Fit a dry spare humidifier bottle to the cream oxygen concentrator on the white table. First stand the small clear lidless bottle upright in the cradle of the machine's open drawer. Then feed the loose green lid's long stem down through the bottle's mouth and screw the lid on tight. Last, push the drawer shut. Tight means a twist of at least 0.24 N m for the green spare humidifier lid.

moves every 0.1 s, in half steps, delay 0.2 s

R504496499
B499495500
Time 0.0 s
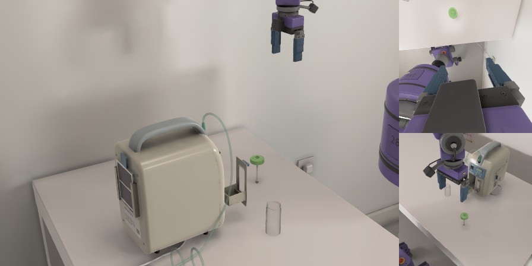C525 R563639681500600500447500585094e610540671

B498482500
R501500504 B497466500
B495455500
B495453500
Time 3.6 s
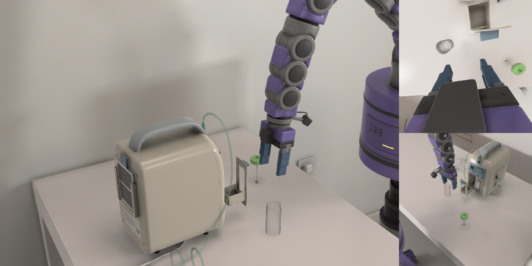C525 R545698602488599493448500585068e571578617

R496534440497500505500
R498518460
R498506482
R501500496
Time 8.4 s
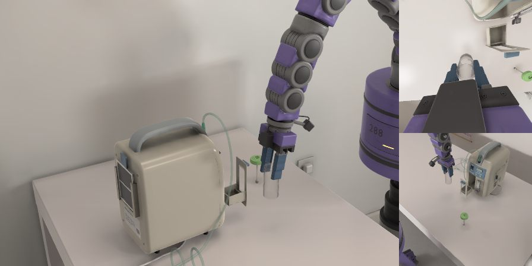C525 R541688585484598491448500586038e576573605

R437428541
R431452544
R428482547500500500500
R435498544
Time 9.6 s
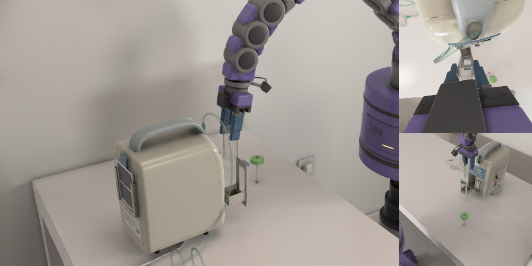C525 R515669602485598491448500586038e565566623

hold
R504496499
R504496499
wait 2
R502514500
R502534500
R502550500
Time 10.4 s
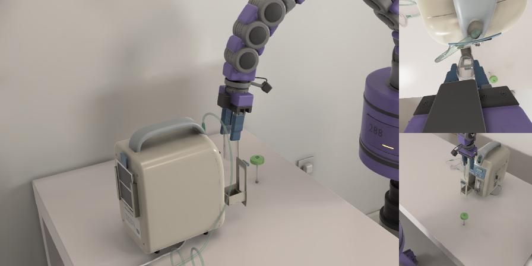C525 R515669602485598491448500586038e565566623

R502558500498500502500
R502564500
R502564502
R502556502
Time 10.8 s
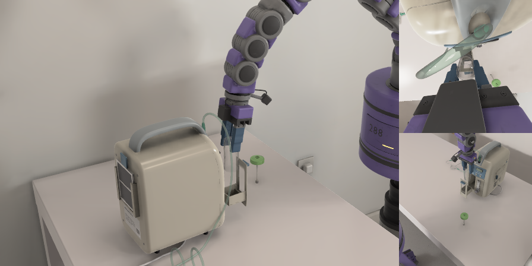C525 R515680602485598491448500586038e562573622

R500546500
R502536500
R502530500
R502526502
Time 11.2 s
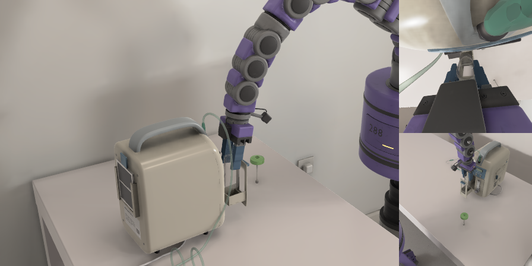C525 R515693602484598491448500586038e558583621

R502526502
R502524500
R502520500
R502510500
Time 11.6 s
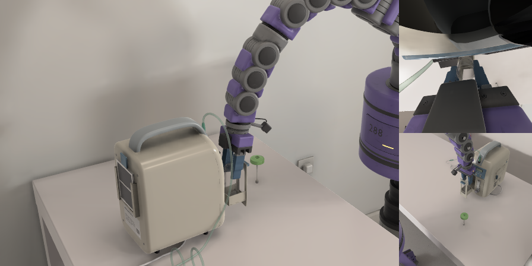C525 R515700602485598491448500586038e557588620

hold
hold
R502504502500500500522
hold
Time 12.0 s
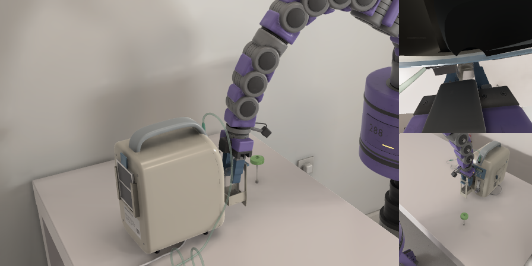C525 R515703602484598491448500586038e556590620

R502502502
hold
hold
hold
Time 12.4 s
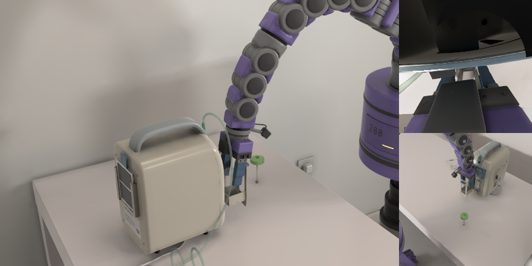C525 R515703602484598491449500586058e556591620

hold
hold
R502478500
R504458501
R505436503
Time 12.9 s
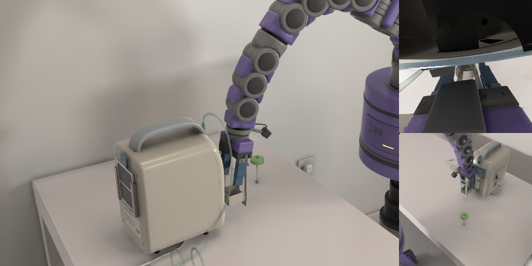C525 R515703602484598491448500586060e556591620

R505426505
R513440524500498500500
R522462549502494498500
R533488571502492498500
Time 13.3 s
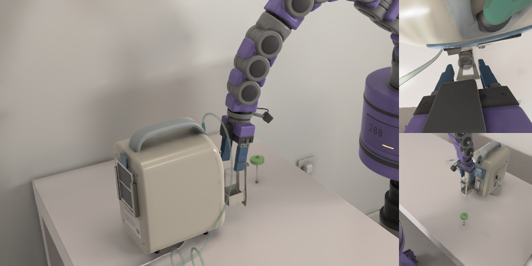C525 R516690603484598490448500586060e559581621

R540510586502490498500
R539518592502490498500
R543520591501490496500
R541520590502490498500
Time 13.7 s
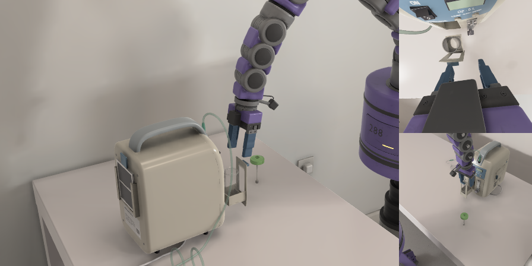C525 R523689619485598490443500582060e562576633

R543520591502490498500
R543520591502488498500
R540520588502490498500
R535530574502492498500
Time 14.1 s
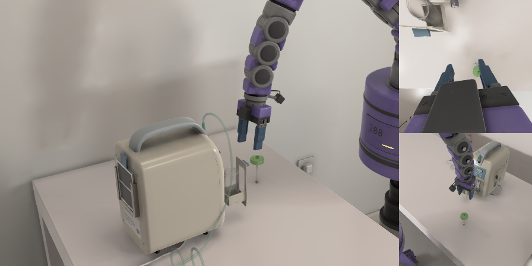C525 R532694638488599490437500577060e563577651

R528538560502492498500
R515538534
R504530511
R500514500
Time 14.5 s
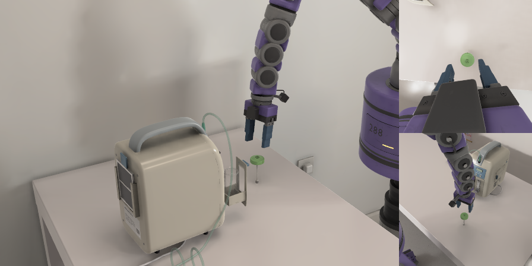C525 R538702654490599489432501573060e564582667

hold
hold
hold
hold
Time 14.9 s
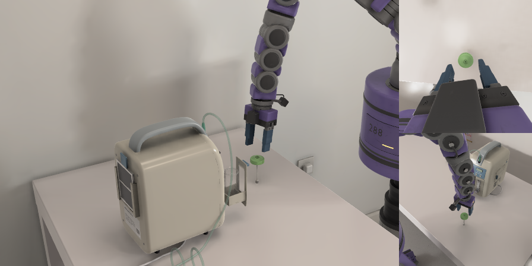C525 R538705654490599490432500573060e562586667

hold
R502498498
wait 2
R502496500
hold
R502504500
R500520498
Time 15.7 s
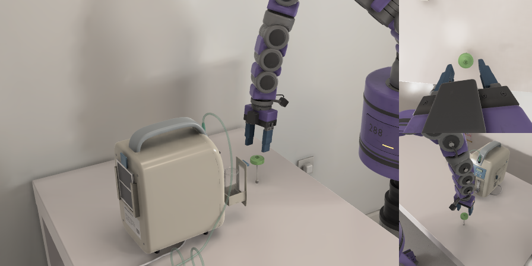C525 R538705654490599490432500573060e562586667

R499534496
R499544494502500500500
R499540494
R501532496
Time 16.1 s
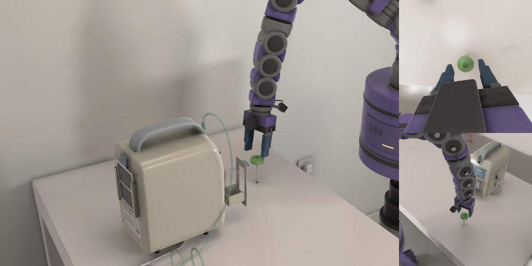C525 R537711653490599490432500573060e560590667

R504520497
hold
hold
hold
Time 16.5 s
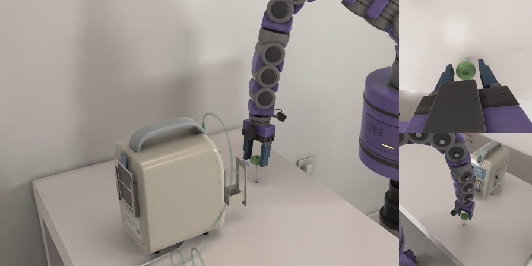C525 R537718653490599491432500573060e557597665

R502498500
R502498500500500500460
R504498499500500500460
R504496499500500500460
R502496500500500500460
